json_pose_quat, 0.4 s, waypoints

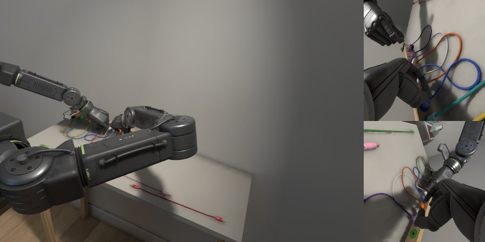R 564 -85 78, 49 3 -87, 0 100 4, 10, tips 15 23 90, 14 56 91, 5 37 62, -8 34 55, -18 33 50. L 609 40 30, 48 -3 -88, 1 100 -3, 0, tips 15 -33 89, 17 -40 90, 6 -38 53, -9 -35 48, -18 -34 43. Base. Camera -144 -527 647, 84 23 -50, 35 -92 16
{"right": {"position": [0.564, -0.085, 0.078], "rotation": [0.251, 0.007, 0.968, 0.019], "gripper": 0.010, "thumb": [0.015, 0.023, 0.090], "index": [0.014, 0.056, 0.091], "middle": [0.005, 0.037, 0.062], "ring": [-0.008, 0.034, 0.055], "little": [-0.018, 0.033, 0.050]}, "left": {"position": [0.609, 0.040, 0.030], "rotation": [0.248, 0.000, 0.969, -0.016], "gripper": 0.000, "thumb": [0.015, -0.033, 0.089], "index": [0.017, -0.040, 0.090], "middle": [0.006, -0.038, 0.053], "ring": [-0.009, -0.035, 0.048], "little": [-0.018, -0.034, 0.043]}, "base": [0.000, 0.000, 0.000]}

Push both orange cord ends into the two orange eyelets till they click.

{"right": {"position": [0.566, -0.085, 0.076], "rotation": [0.250, 0.006, 0.968, 0.018], "gripper": 0.011, "little": [-0.018, 0.033, 0.049]}, "left": {"position": [0.606, 0.041, 0.031], "rotation": [0.249, -0.001, 0.968, -0.017], "gripper": 0.001, "thumb": [0.014, -0.025, 0.090], "index": [0.015, -0.053, 0.092], "middle": [0.006, -0.036, 0.059], "ring": [-0.008, -0.034, 0.055], "little": [-0.017, -0.033, 0.049]}}
